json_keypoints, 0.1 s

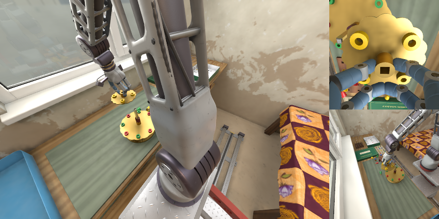R 724 -136 269, 2 -24 -97, 100 10 -1, 20, tips 18 -17 145, 18 19 146, -18 5 140, -18 -4 140. Base. Head -53 45. Camera 252 125 623, 43 -56 -71, -80 -60 0
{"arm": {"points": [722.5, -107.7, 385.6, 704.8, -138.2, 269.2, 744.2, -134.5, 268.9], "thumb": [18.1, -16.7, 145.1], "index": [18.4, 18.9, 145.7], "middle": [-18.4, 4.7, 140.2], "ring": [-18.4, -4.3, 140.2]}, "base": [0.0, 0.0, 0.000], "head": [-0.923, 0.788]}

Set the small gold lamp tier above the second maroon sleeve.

{"arm": {"points": [697.9, -105.9, 380.0, 688.2, -135.0, 263.4, 712.7, -132.9, 263.4], "thumb": [18.2, 21.7, 120.3], "index": [18.4, -34.2, 104.7], "middle": [-18.4, -31.2, 111.8], "ring": [-18.4, 31.4, 111.7]}, "base": [0.1, 0.2, 0.000]}
